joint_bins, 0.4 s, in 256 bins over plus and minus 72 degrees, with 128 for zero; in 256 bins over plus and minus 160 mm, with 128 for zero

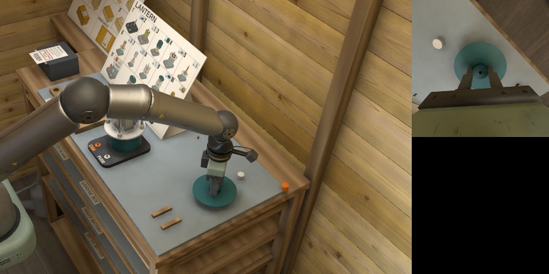R joints 36 43 21 79 -16 61 32, 599 -240 53, 0 0 -100, -71 -71 0, 35. Torso joints 515. Camera -62 -975 1100, 48 58 -66, 81 -58 8

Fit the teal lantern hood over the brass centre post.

127 111 134 131 132 142 132 63 128
